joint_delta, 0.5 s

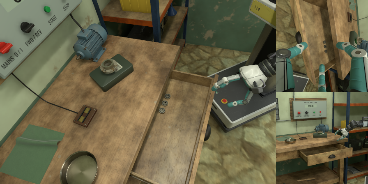R joints -42 47 47 -42 -69 129, 613 305 272, 68 -23 -69, 6 -93 36, 89, tips 0 -53 147, 45 26 147, -45 26 147. Torso joints 684. Camera 986 578 882, -10 -58 -81, -92 37 -15

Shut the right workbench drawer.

R444490490495451552501t500500500i500501500m500500500
